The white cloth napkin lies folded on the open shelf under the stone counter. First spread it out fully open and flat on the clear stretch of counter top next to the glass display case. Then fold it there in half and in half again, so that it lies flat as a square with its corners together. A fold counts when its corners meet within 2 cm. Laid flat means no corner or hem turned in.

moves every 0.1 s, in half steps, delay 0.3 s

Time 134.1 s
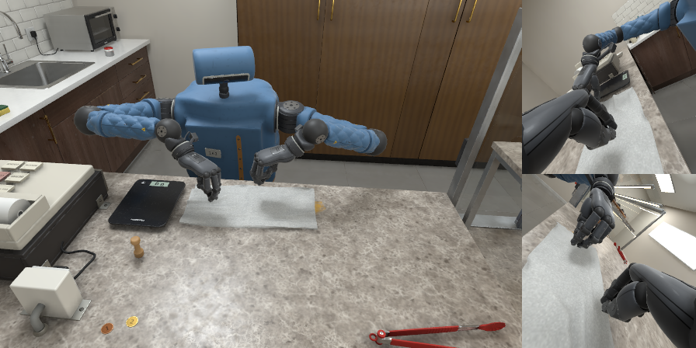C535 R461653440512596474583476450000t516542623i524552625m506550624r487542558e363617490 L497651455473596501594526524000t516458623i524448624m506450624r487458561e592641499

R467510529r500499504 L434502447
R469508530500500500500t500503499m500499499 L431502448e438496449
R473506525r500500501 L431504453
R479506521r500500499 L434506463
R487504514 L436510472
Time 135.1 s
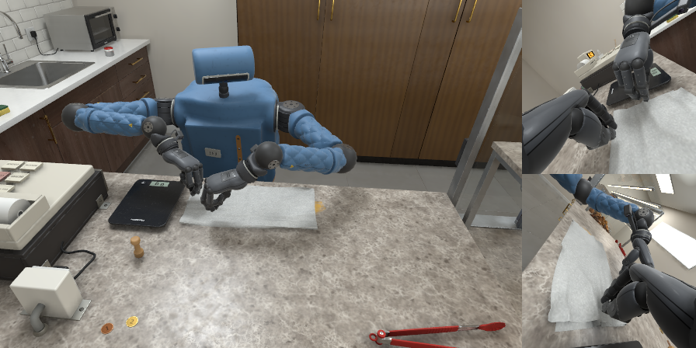C535 R447657451511596473583476450000t516541623i524552625m506550624r487541562e347619500 L463655430473596503593525525000t516458623i524448625m506449624r487458561e561641472

L481500498
R501498503t501502499
Ri500498499
hold
hold
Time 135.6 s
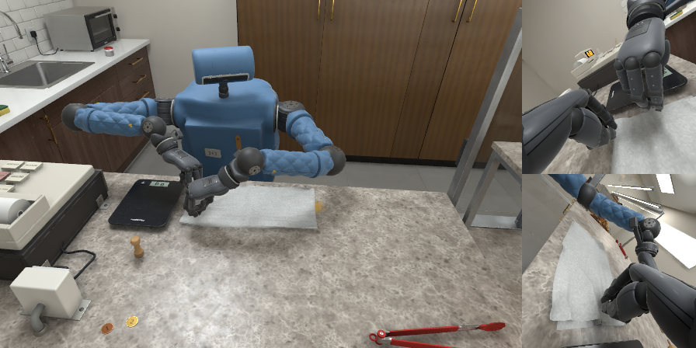C535 R447657451511596473583476450000t516541623i524552625m506550624r487541562e347619500 L453658428473596502593526526000t516458623i524448625m506449624r487458561e552640468

L501498503
hold
R504498502 L503498503
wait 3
R499498506505510498500 L496500505
R498500514512520499500 L491502505
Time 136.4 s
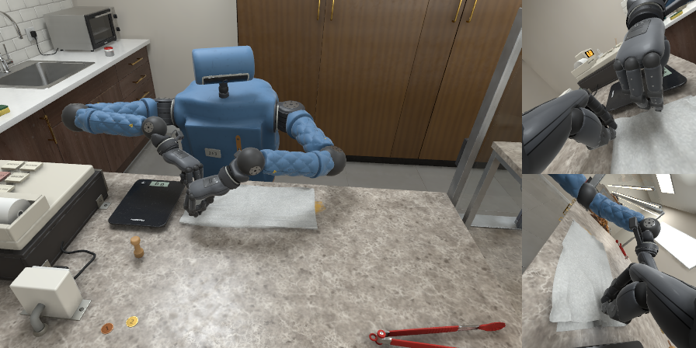C535 R447657451511596473583476450000t516541623i524552625m506550624r487541562e348619500 L453658428473596502593526526000t516458623i524448625m506449624r487458561e552641469

R500500520517526497500e508486497 L489502506
R499500522520530496500e510480498 L487502505
R496498522520530496500e512484497 L487504505
R496500522520530496500 L487504505
R496500522520532496500 L487504505
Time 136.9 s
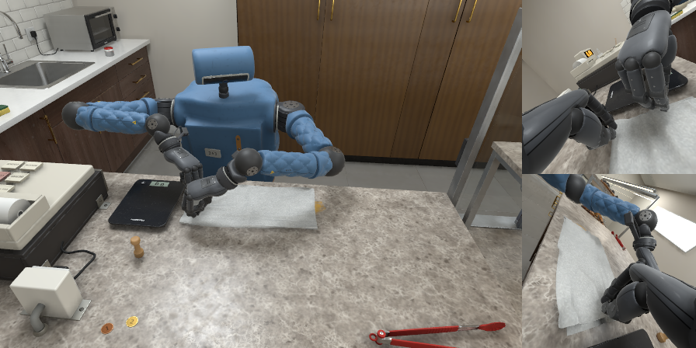C535 R447658454509598481574480435000t516541623i524552625m506550624r487541562e348617500 L451659428473596502593526526000t516458623i524448625m506449624r487458561e551641468

R496500522521532497500 L487506505
R497500521519530498500 L487504505
R497500521519528498500 L487504505
R496506518514520498500 L489508506
R498510514507512499500 L492512503
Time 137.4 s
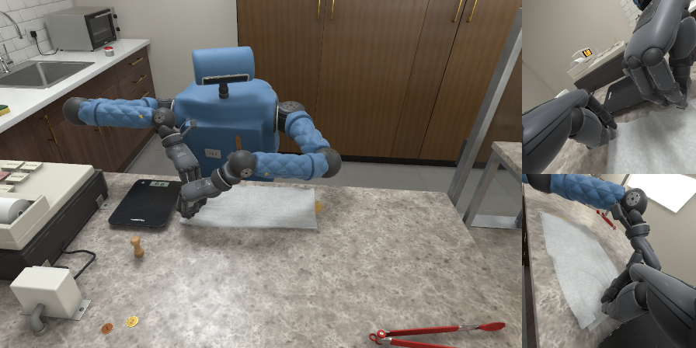C535 R445659460510599497550493414000t516541623i524552625m506550624r487541562e351613499 L447661429473596502593526526000t516458623i524448625m506449624r487458561e548642467

R497516512504506500500 L495514502
R499516513 L497514503t501497499i500506499m500503499
R498512510 L498512504t501493498i499508498m500505498
R499508506 L498508504t501494499i499507498m500504499r500500498
R501508503t501503500i500496499m500497500 Lt502493498
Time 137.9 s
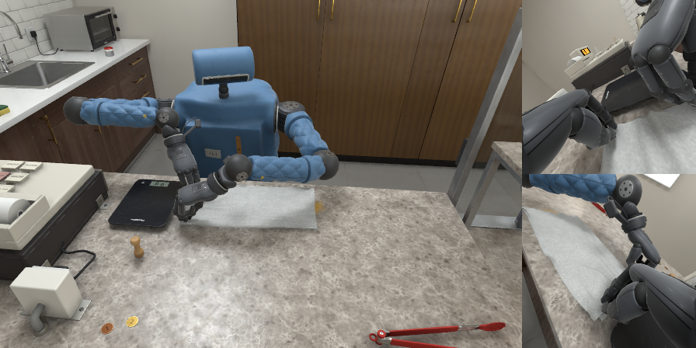C535 R445662464511599505538501407000t517541623i524552625m506550624r487541562e352612499 L445664429473596502593526526000t516458623i524448625m506450624r487458561e547643467

R501508503t501507498i499492498m500496499 Lt502492498i499508497m500504498r500499497
R499506506t501510497i499490497m500494498r500501498 Lt502491497
R499502513r500500497 Lr500499498
R499502522r500500497
R499502526r500501497
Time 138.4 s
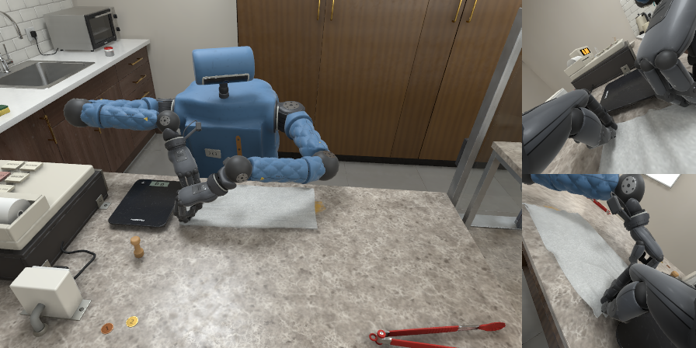C535 R445665465511599505538500408000t516541623i524551625m506548624r487541562e352614498 L445665429472596502593526526000t516458623i524449625m506450624r487458558e546644467

R499502530e497492505
R498502532
R499500535 L501508503
R499502535
R500502533
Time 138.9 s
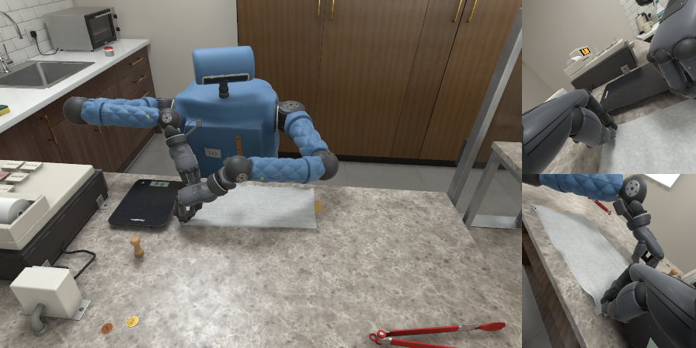C535 R444665471511599505538500408000t516541623i524550625m506547624r487542557e351613499 L444665429472596502593526526000t516457623i524449625m506450624r486457557e546644467

R499500530
R500490524
R500478513m500497498
R507458499m500497498r500501499
R512446488t501507498i500498498m500500499r500500501
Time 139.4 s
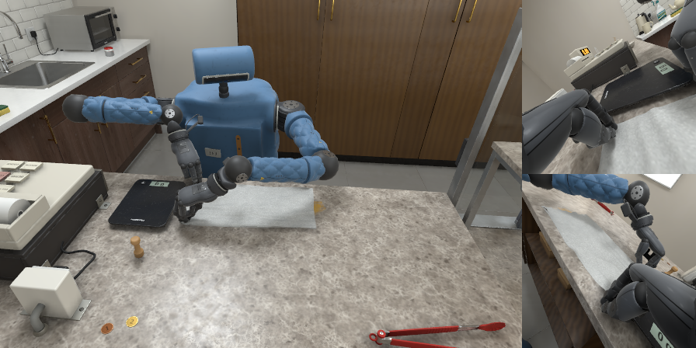C535 R444665478511599505538500408000t516541623i524550625m506547624r486542557e350611501 L444665429472596502593526526000t516457623i524449625m506450624r486457557e546644467

R510460492i500497498
Rt502508497m500499499
Rt501503499i500498499m500501500r500500499
Rr500499501
Rt500502499r500499502
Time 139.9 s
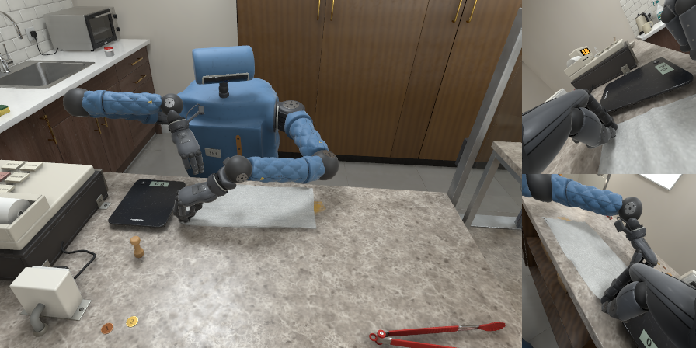C535 R446655478511599505538501408000t516542623i524552625m506549624r487542558e352607502 L444665429472596502593526526000t516457623i524449625m506450624r486457557e546644467

Rr500499503
R501496498499496502500m500499500 L501502503
R503494497497486503500 L502492501
R506492496497476503500r500500501 L504480502
R504492495497468505500e494512499 L505466503499502497500t502493498i499507497
R505492494496464505500t500501500i500499500m500501500r500500501e493510501 L507464503497504497500t502494498i499506498m500503498
R506492492495464502500t500499500i500501500m500503500r500499503e493520497 L507472503498508495500t501498499i500501499m500499499r500502504
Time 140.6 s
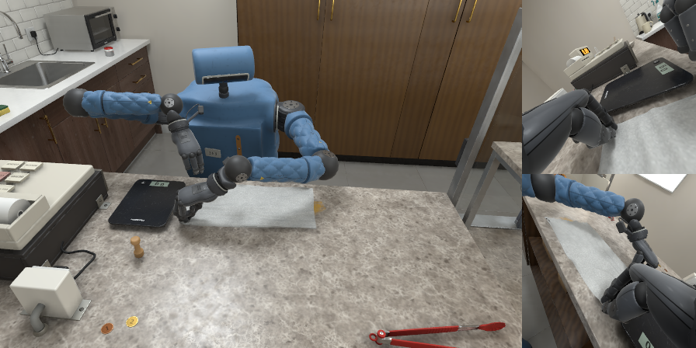C535 R446655477510599505542500409000t516541623i524552625m506550624r487541560e352607501 L445664429473596502593526526000t516458623i524449625m506450624r486457557e546644467

R507494490496462500500t500494500i501506500m500508500r500499505e492526494 L509480504497510492500t501504500i500495500m500494500r500502507
R506498487496462500500t500493501i501507500m500508501r500499505 L509486504498514490500t501507500i501494499m500491500r500500507
R506498487496464500500r500500503 L509486504496514489500t501504501i500498499m500494501r500500506
R506498487496462500500t500496500i500504500m500505500 L509488504497514488500t501505501i501492500m500494501r500501504
R506496487496462500500t500496500i500504500m500505500 L509486504497514488500i501492500
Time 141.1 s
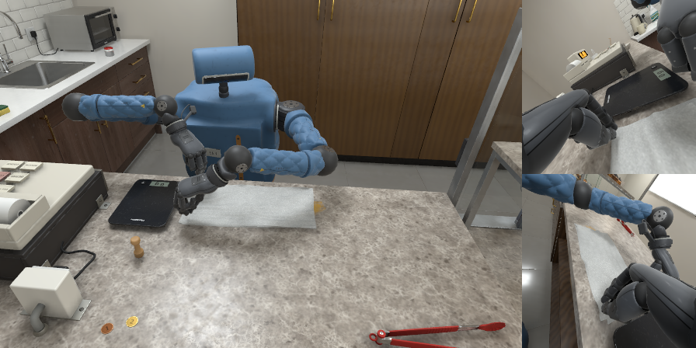C535 R447654475506600504567499426000t516541623i524553625m506552624r487541563e350611501 L446658429476597502595523521000t516459623i524450625m506449624r487459559e545639467

R507498490494462499500 L511486505496516489500t500505500i501492500m500495500
R507498490494464499500t500496500i500504500m500504500 L511486505496514489500t500503500m500497500
R506496487496466500500 L508488506498514490500t500504500i500496500m500496500
R505496489496470498500t500497500i500502500m500502500 L506490505498512490500t500503500i500496500m500497500
R504498495498478499500 L505492503499508493500
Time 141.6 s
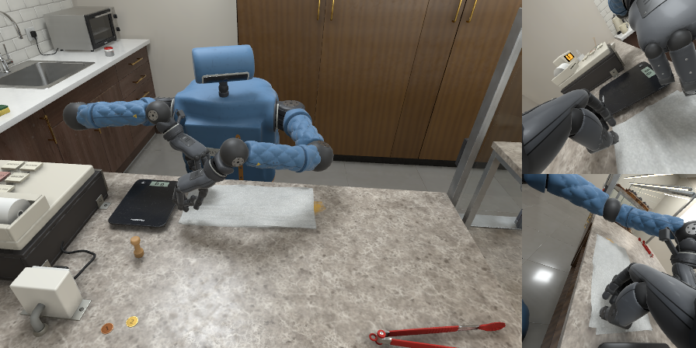C535 R449654470505600501590496457014t516532623i525562625m506562625r487540567e350618498 L449655430488599501599512506011t517467624i525439624m506439625r487460567e541634466

R501498498497488501500i500501500m500501500 L503494503499504497500
hold
R501498503500500500500
hold
hold
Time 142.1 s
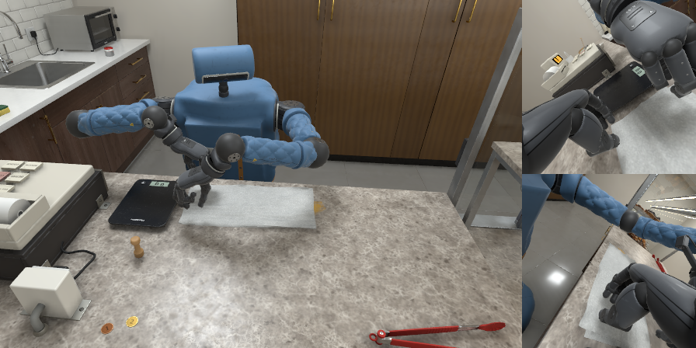C535 R450653468505600499598495479020t516529623i525565625m506565624r487540567e352622495 L451653430495600501600505497020t517471624i525434624m506435625r487460567e538632466

R493508501498500495500 L495510506499500493500
R486518502498500490500 L490520513499500488500
R479526502497500488500 L484528517500500487500
R480528500497500488500e468532521 L484530517500500487500
R487526500 L488528512e486504496
R493522501500500496500 L493522510499500497500
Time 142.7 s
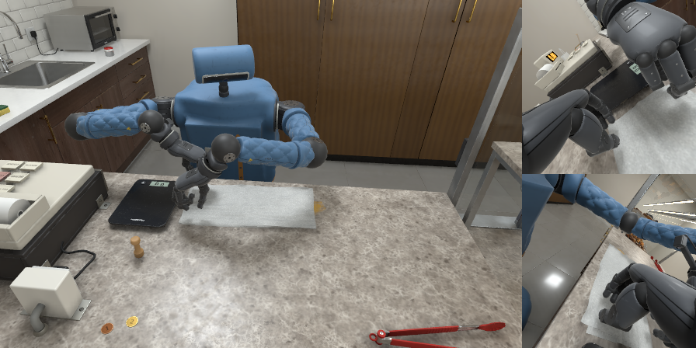C535 R448656467510599498597490480021t516528623i525566625m506566624r487540567e350625497 L450656432500600500600500497020t517471624i525434624m506435625r487460567e536631465

R497514501 L498512508
R499510502 L497508505
L499504502
R501500503
hold
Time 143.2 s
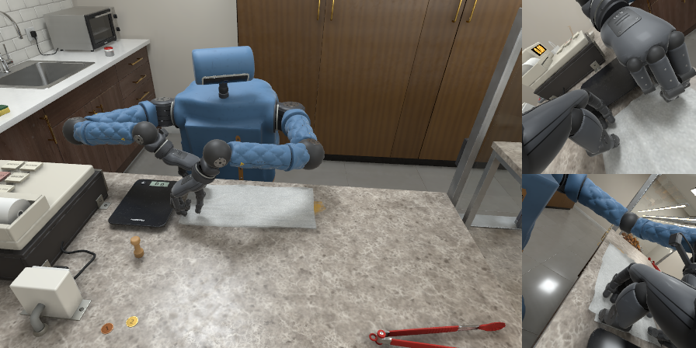C535 R445663467516599497597484480021t516528623i525566625m506566624r487540567e344631500 L447663434505600500600495497020t517471624i525434624m506435625r487460567e534632465

hold
R499502502
R499508502
R499508502 L501502503
R501508503 L501508503
Rt501499500 L502508501
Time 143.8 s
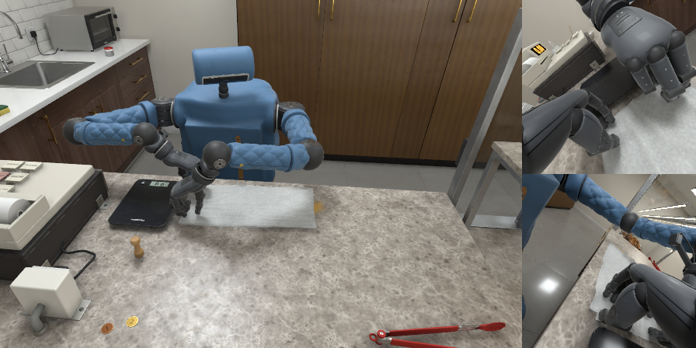C535 R445663467516599497597484480021t516528623i525566625m506566624r487540567e344632500 L447663434505600500600495496020t517471624i525434624m506435625r487460567e534633465

hold
Rt501498501 L503500497
L503500493
L501500489
R501508503 L501500489
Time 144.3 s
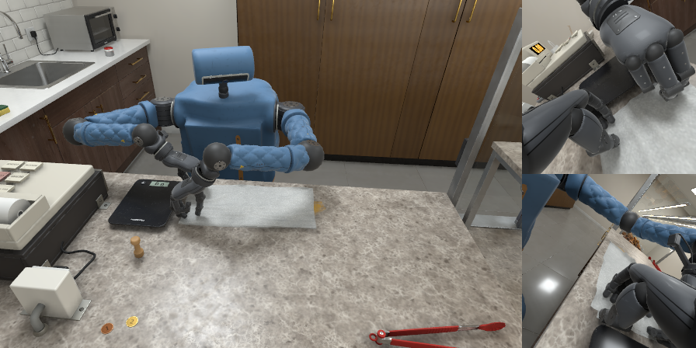C535 R445664467516599497597484480020t516529623i525566625m506566624r487540567e344632501 L447664434505600500600495496020t517471624i525434624m506435625r487460567e534634465

Rt501497501 L501500489i500500501m500499500
L502500490
L503500495
R503506503 L501498498
R503498503t501496501 L501490498
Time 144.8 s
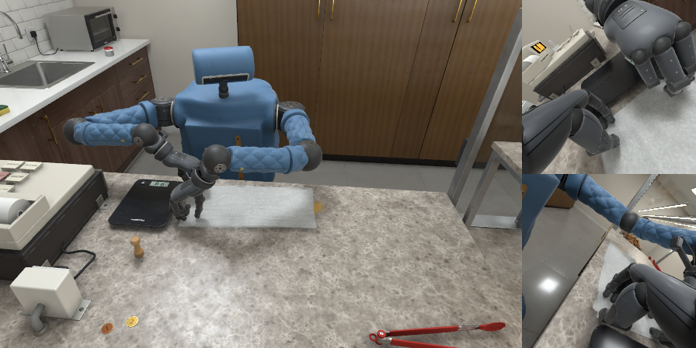C535 R445664467516599497597484480020t517530623i525566625m506566624r487540567e344632501 L447665432505600500600495496020t517471624i525435624m506435624r487460567e532634464

R504488502 L502480501i500499500
R512474499502500505500 L503472508499500506500
R522466495501500512500t499500500 L506468511499500511500
R524468491502500514500t499502499 L507472508500500513500
R517476492503500512500 L505478504500500513500
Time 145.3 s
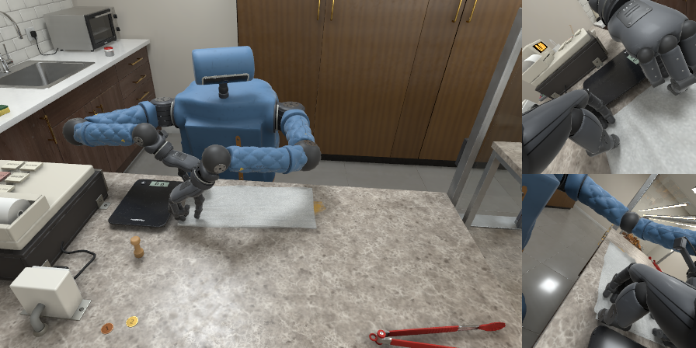C535 R445663467516599497597484480022t518527624i525566625m506566624r487540567e344632500 L447663430505600500600495497020t517471624i525435625m506434625r487460567e531633464

R506486496501500507500 L502488501
L501494503501500503500
hold
L501498503
R501500503t500498500i500502500m500502500 L500500500t500502500i500498500m500498500
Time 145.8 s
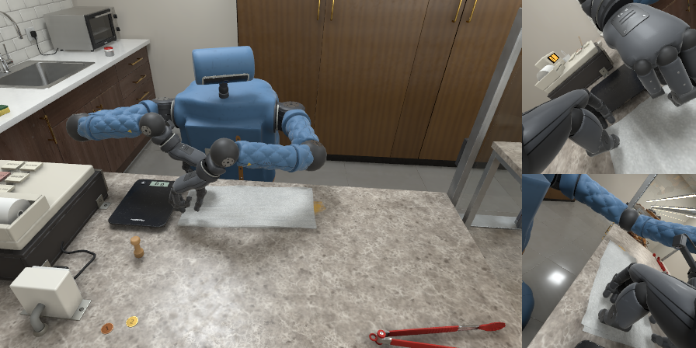C535 R449657465505600500598495480021t517528623i525566625m506566624r487540567e352625495 L448657431495600500600505496021t517471624i525434625m506434625r487460567e536634465

R497510501499498502500 L496510498t500503500
R493520501501496503500e497506501 L494520495499502497500
R492526498501496503500e498512499 L494526493
R494524499499496502500e499518497 L495524496499502497500
R499520502e499516497 L496520498
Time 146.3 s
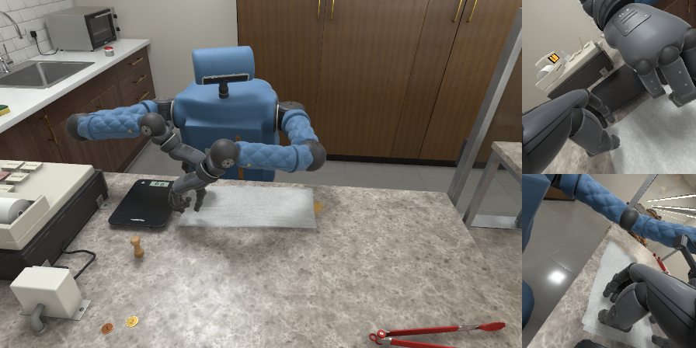C535 R448657465505600499598495480023t517527623i525567625m506567624r487540567e352625495 L447657431495600501600505496023t517472624i525433625m506433625r487460567e535634465

R501512503e501508498 L499510502
L501504503
hold
hold
hold
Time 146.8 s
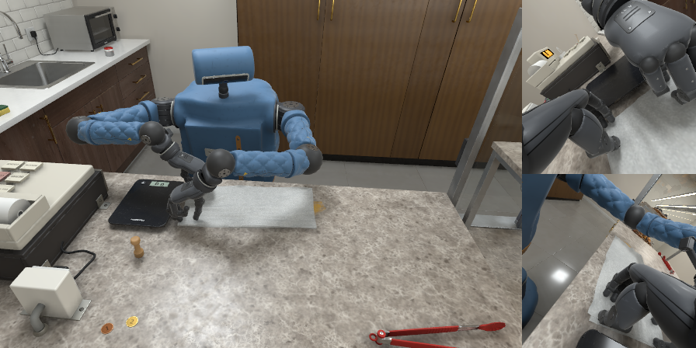C535 R447664464504600500598496483025t517526623i525568625m506567624r487540567e351628495 L446664429497600500600503495026t517474624i525432625m506432625r487460567e533637464

R501500503 L501498503
R501502503 L501502503
R501502503 L501504503
R501504503 L501506503
Rt500501500i500499500 L501508503t500497500i500502500
Rt501511498i500494499m500495499r500500498 Lt501489498i500506499m500504499r500500498
Rt503521494i499489497m500490496r500500497 Lt502480495i499510497m500508497r500500497
R502504501t503527491i499486496m500487495r500500497 Lt503477492i499511496m500511496r500500497
R502502501m500490496r500500497 L501504503t503479491i499511496m500510496r500500497
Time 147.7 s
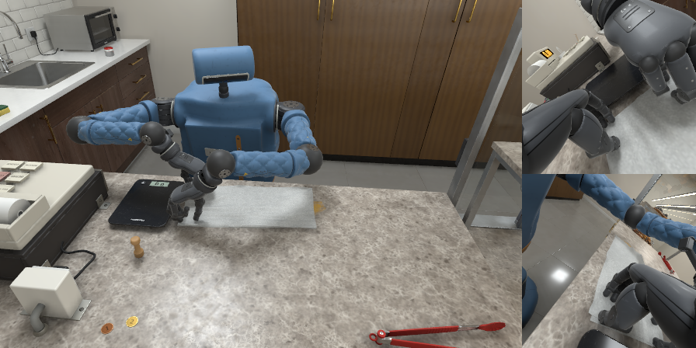C535 R447664464503600499598497483024t516527623i525567625m506567624r487540567e351628495 L446665429497600500600503495025t516474624i525433625m506432625r487460567e533637464

R501500503i499493497m500494498r500500497 Lt502486494m500508498r500500497
Ri499492498m500495499r500500497 L501502503i499508498r500500497
R501502503t501509497r500500497 L501504503i499509498m500506498r500500497
Rt501506499i499494499m500497500r500500497 L501506503t501488496r500500497
R499504502t501503500i500496499m500498500 L501508503t501491498i499507499m500504499
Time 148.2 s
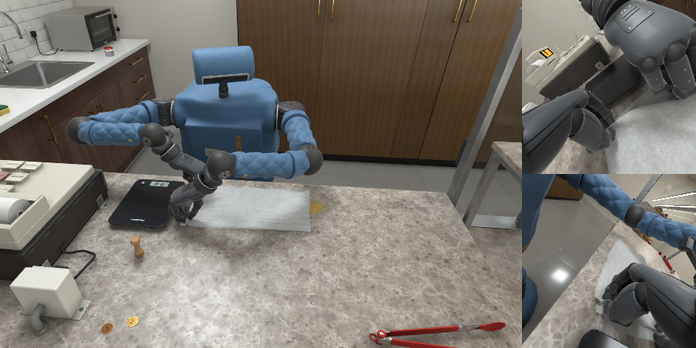C535 R447665464504600499598496483000t518546619i525558622m506556621r487540562e351628495 L446665429497600500600503495000t518457620i525441623m506442622r487460562e533638464

Rt501508497i499492498m500495499r500501498 Lt502485494i499510497m500507497r500499498
Lt502483493i499511496m500508497
Rt502514494i499489497m500492497r500501499 Lt502481492i499512496m500509497r500499499
Rt502516493i499488496m500491496r500501499 L501508503m500509496r500499499
R499506502t503517492i499488495r500501499 Lt502480491i499513495r500499499
Rt503518492i499488495m500491496r500501499 L501508503i499514495m500509496r500499499
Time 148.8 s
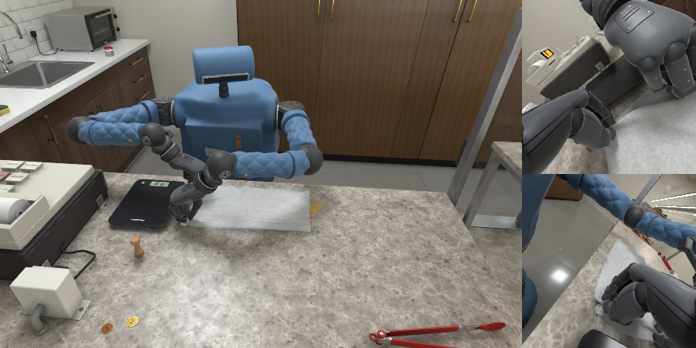C535 R447665464504600499598496483000t517545620i524557624m506555622r487541558e351628495 L446665429496600500600504495000t518458621i524442624m506443622r487459558e533638465

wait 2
Rt503519491i499487495m500490495 Lt503479491
Lt503479490m500509495
hold
R499504502 L502504501i499515494
R499498502 L504500502
R501490503501500503500 L504492500
R503482503 L506482501
R507474503 L510474502
R512470503 L514470504
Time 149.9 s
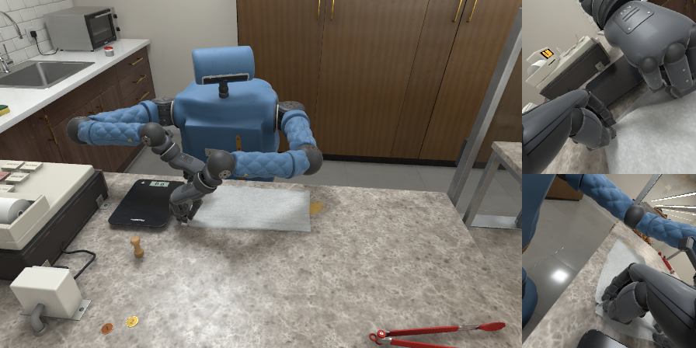C535 R447665464504600500598496483000t517545621i524556624m506554623r486543556e351628495 L446665429497600500600503495000t518457621i524442624m506445623r486457556e533637464

R514472502 L513474501
R511480501 L511480501
R506488501 L506488501
L503494503
R501498503
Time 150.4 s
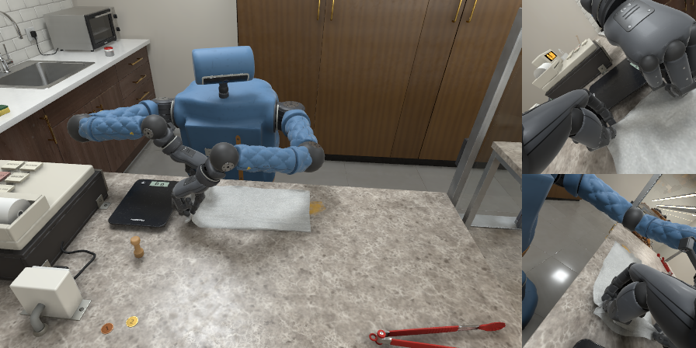C535 R449659464503600500598497483000t517545621i524556624m506554623r486543556e353625494 L448659429497600500600503495000t518457621i524442624m506445623r486457556e534635465

hold
hold
R518482499 L520482500
R538464500499500497500 L538462498
R557448500498500495500e542470480 L556446497
R564442499499502493500 L564442499500502500500
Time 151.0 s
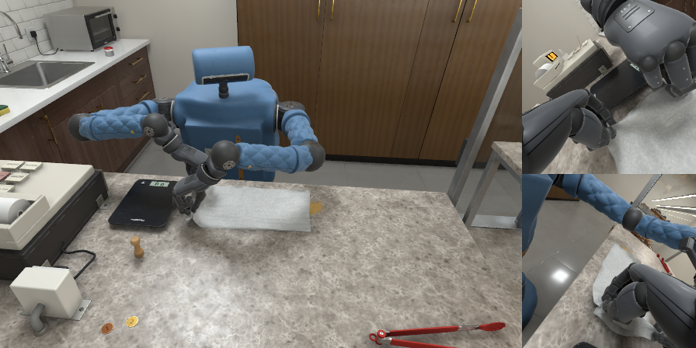C535 R450658464503600500598497483000t517545621i524556624m506554623r486543556e354624493 L449658429497600500600503495000t518457621i524442624m506445623r486457556e535634465

R567438498499502493500 L569438499
R570440497499500493500 L570440497502502501500e529472509
R572448496499500493500 L572446496e529474509
R577460496497502492500 L575458495500502500500e534484513
R583476497497502492500 L579474497
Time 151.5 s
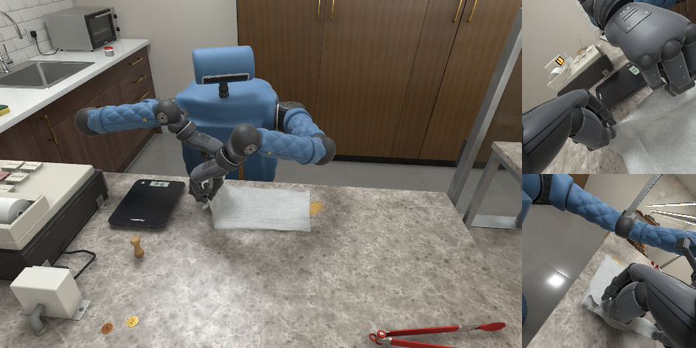C535 R464645463508600499598492482000t518545621i524556624m506554623r486543556e366617488 L464645428497600500600503494000t518457621i524442624m506445623r486457556e543629467

R585492497497502492500 L583490497501502498500
R583508497497502492500 L583508497501504498500
R577520496499502493500e557508487 L577518496
R569534499499500493500e552516487 L569532499
R562546500499500493500e545522488 L562546500
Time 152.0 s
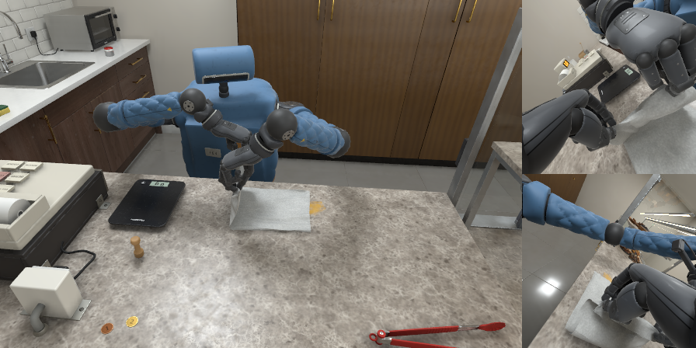C535 R486636462514599498597486481000t518545621i524556624m506554623r486543556e384611483 L485636427497600501600503492000t518457621i524442624m506445623r486457556e554625471

R559552501498502495500e543528489 L560552499500502500500
R557556500498502495500e547530489 L558554498
R554554498498500495500 L556552497
R549548498498500495500 L551546499m500509496
R535534501 L537532502
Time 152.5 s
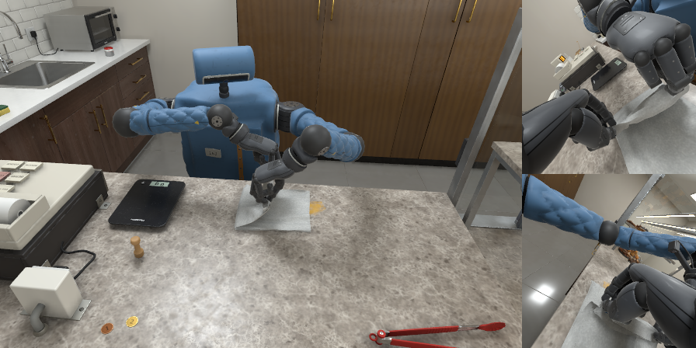C535 R506647461519598497596481481000t518545621i524556624m506554623r486543556e398615480 L504646426497600501599503491000t518457621i524442624m506445623r486457556e567633476

R521520503499502497500 L522520501
R508506502 L508508502
Le498494499
R498498504
hold
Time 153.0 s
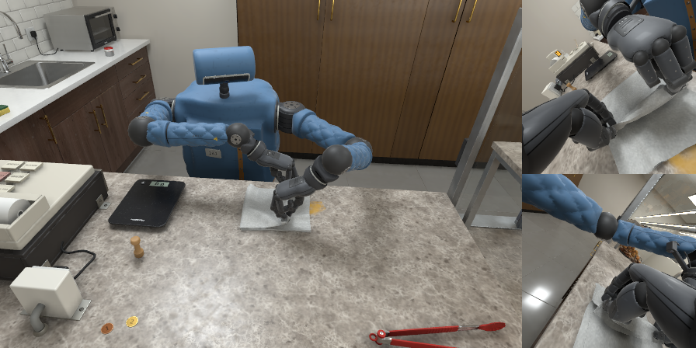C535 R518658460522597496595477480000t518545621i524556624m506554623r486543556e408621479 L517658425496600501599504490000t518458621i524442624m506445623r486457556e574639480

hold
hold
L497498503
R495496502
hold
hold
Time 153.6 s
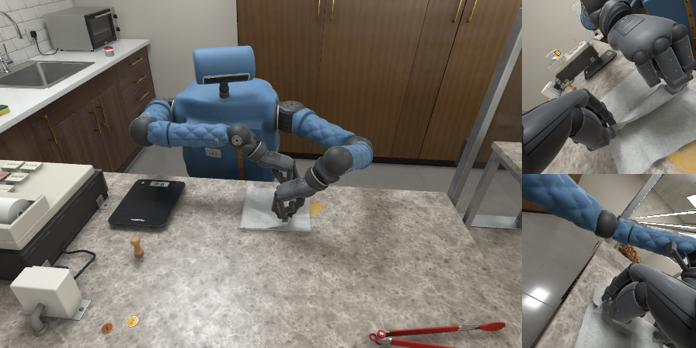C535 R518659460523597496595477480000t518545621i524556624m506554623r486543556e408621479 L517658425497600501599503490000t518458621i524442624m506445623r486457556e575638481

hold
R508500502 L506500501
R517504501 L515506500
R523506502 L524510500
R524508500 L524510500
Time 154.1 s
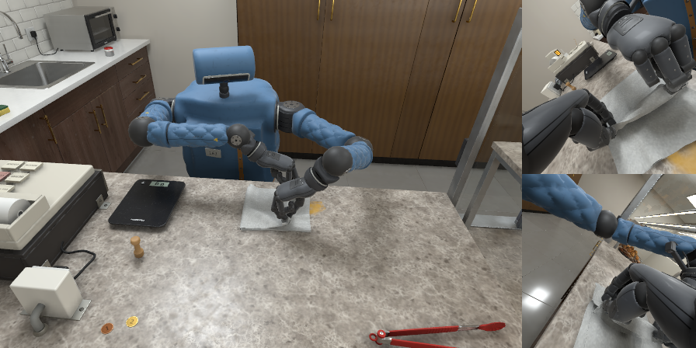C535 R518659460523597496595477480000t518545621i524556624m506554623r486543556e408621479 L517658425497600501599503490000t518458621i524442624m506445623r486457556e575638481

R522510499 L522510501
R518510499 L517510501
R513508501 L513508501
R508504502 L508504502
hold
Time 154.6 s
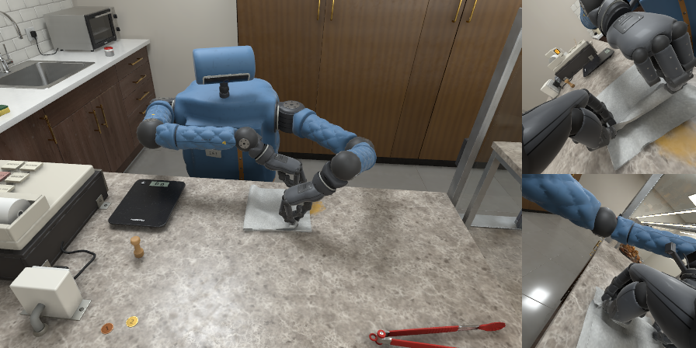C535 R524661459523597496595477480000t518545621i524556624m506554623r486543556e414623479 L523662424497600501599504490000t518458621i524442624m506445623r486457556e577640482

hold
hold
hold
hold
R498498504
hold
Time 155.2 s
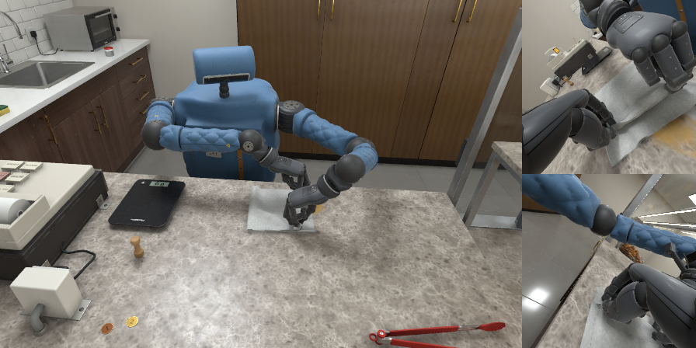C535 R527663459523597496595477480000t518545621i524556624m506554623r486543556e416624480 L525663424497600501599503490000t518458621i524442624m506445623r486457556e578641483

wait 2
Rt502516493i499488495m500492496r500500501 L498496504t502482492i499513495m500507496r500500501
Rt501503498i500497498m500500499r500499504 Lt501494497i500505498m500500499r500501504
Rt499489502i501506500m500509501r500497507 L498494504t499509501i500496500m500492501r500503507
Rt499483503i501509501m500511502r500499506 Lt499514502i501492500m500490502r500501506
Rt499483503i501509501m500510502r500500506 Lt499516503i501491501m500490502r500500506
Rt500491502m500505501r500500504 Lt500509502i500495501m500495501r500500504
Ri500501500 Lt500503500i500499500m500499500
Rt500498500
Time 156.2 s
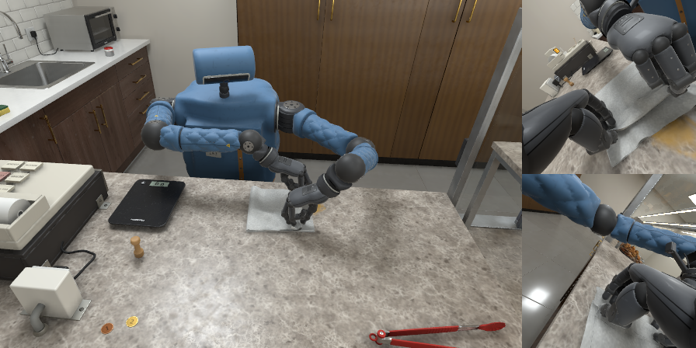C535 R527663459523597496595477480013t517533623i525563625m506563624r487541563e416624479 L525663424497600501599503490013t517467623i525437624m506437624r487459563e578641483

R497496503 Lt500499500
hold
Rt500498500
R499496502 L497494503
R499492502 L497492501
R498490504 L499490502
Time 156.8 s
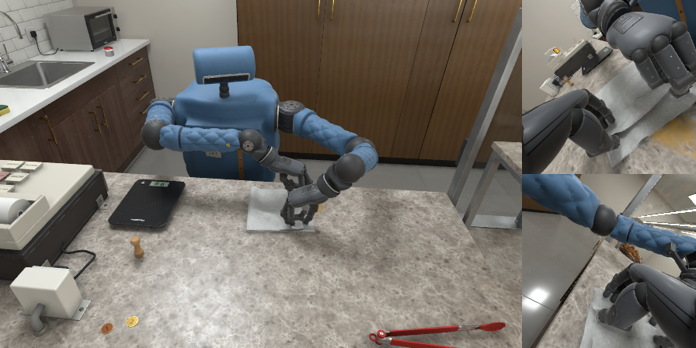C535 R526663459523597496595477480021t517528623i525565625m506566625r487540566e416624480 L525663424497600501599503490021t517472624i525435625m506434625r487460567e578641483

R497482503t500501500 L500482504
R497470503 L500470504
R490464502499500497500 L499462506499500502500
R477464502e478488499 L500462509500500504500
R459470499498500495500e458488496 L501470516499500511500
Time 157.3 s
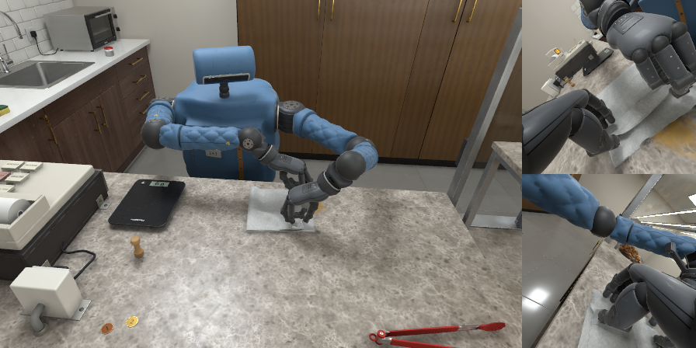C535 R526660459523597496595477480022t517527623i525565625m506566625r487540566e416623480 L525660424497600501599503490021t517472624i525435625m506434625r487460567e577640483

R442478497496500489500 L501478527501498518500
R432488495497500488500t500504500i499494500m500495500 L497486534502496521500t500494500i500504500m500505500
R429494491499498488500 L496490538502496523500
R436500486499498493500i499494500m500494500 L491498544502498521500t500494500i500505500m500505500e534516536
R446506479500500496500t500504501i499494500m500494500 L485506551501500516500t500495500i500505500m500505500
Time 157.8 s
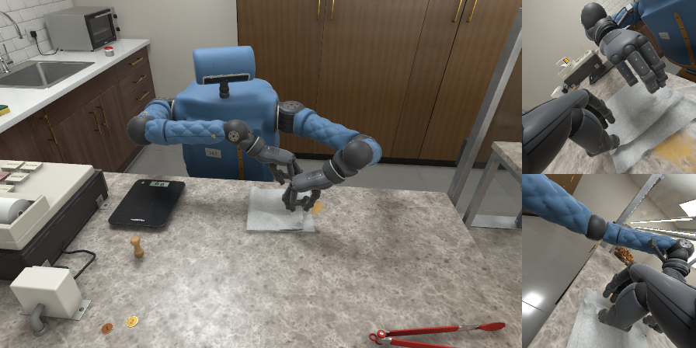C535 R517653458529596494594471481021t517528623i525565625m506566625r487540566e407620479 L525653428486599501599514491020t517472624i525435625m506435625r487460567e580639485

R456510475i499494500m500494500 L483512556502500514500t500495500i500505500m500505500
R463514474500500500500t500504500i499493500m500494500 L481516555501500512500t500495500i500505500m500505500
R472512478t500507499m500494499e482518501 L483514547500500509500t500495500i500505500m500505500
R480506486i500497499e491508500 L486508535501500507500t500496500i500505500m500505500
R487502494t500505500m500498500 L491502520t500496498i500502499m500502499
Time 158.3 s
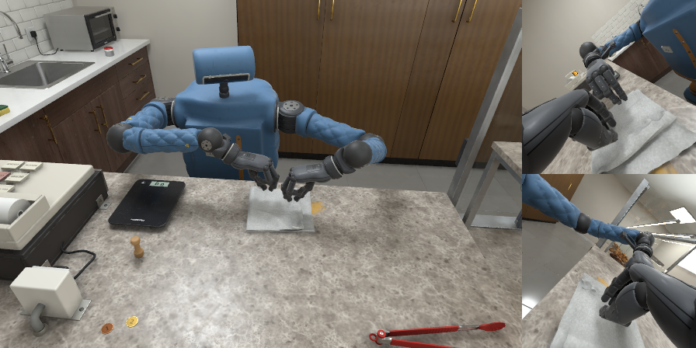C535 R502655452534594493592466481005t517534624i524555625m506556625r487540566e390626478 L521654441470596502595530493003t517463624i524442625m506443625r487460567e590644496

R494500499t500501500i500499499 Lt501492497i500504498m500504498r500500498
Rt500504498i500497498m500498499r500500499 L498498504t501488496i500506498m500505498r500500497
Rt501508497i500494498m500496498r500500497 Lt500496499i500503499m500502499r500500497
Rt501506498i500496499 Lm500501500r500500497
Rt500502500i500498500m500499500r500500497 Li500503499r500500497
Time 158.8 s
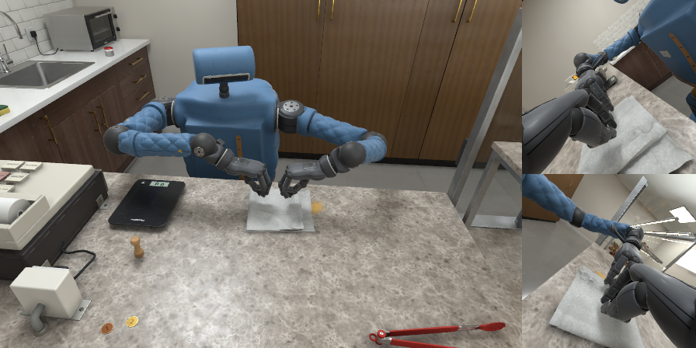C535 R498657449534594493592466481000t517540624i524552625m506551625r487540566e387628479 L519656447467594502594533493000t517457623i524446624m506449624r487460565e594645502

Rr500500497 Lr500499498
hold
Ri500497499r500501499
hold
hold
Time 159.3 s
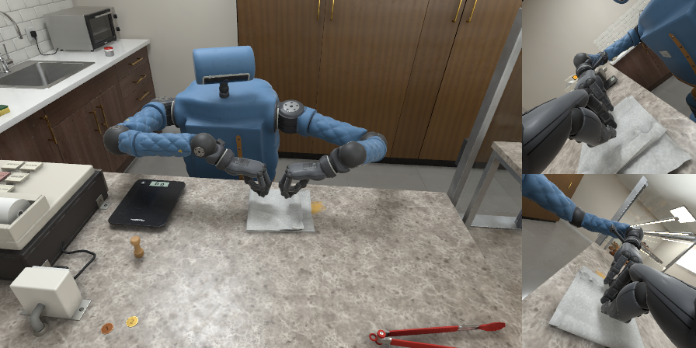C535 R498657449533594493592466481000t517540624i524552625m506550624r487540561e387628479 L519657447467594502594533493000t517458623i524446625m506449624r487459561e594645502

R497510507t501503499 L490506508
R493524510 L481518513
R492530507 L481524513
R496526505 L485524509
R498522504 L490520507
R498516504i500496499 L497512503
Rt501506498i499493498m500498499 L504506502
